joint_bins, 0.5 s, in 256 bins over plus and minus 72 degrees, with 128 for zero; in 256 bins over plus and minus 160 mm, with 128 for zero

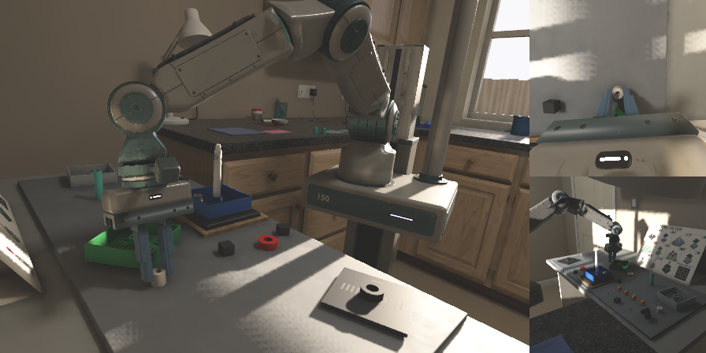R joints -5 57 -32 72 45 64 66, 689 -93 34, 5 21 -98, 97 -25 0, 19. Torso joints 476. Camera 965 258 295, -81 -53 -26, -56 83 7

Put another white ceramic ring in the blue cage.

129 113 125 141 123 132 123 33 128
